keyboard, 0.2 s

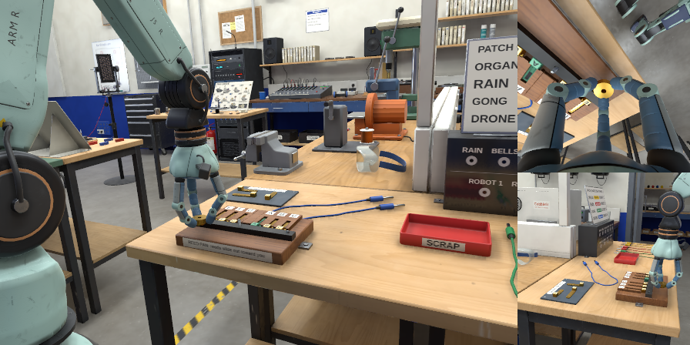R -135 271 713, 0 100 0, -99 0 14, 23, tips 0 -19 146, 17 10 146, -18 10 146. Base. Camera 332, -2 25 97, 100 6 0

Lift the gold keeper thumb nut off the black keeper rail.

> a2 f12 w1 e1 x15
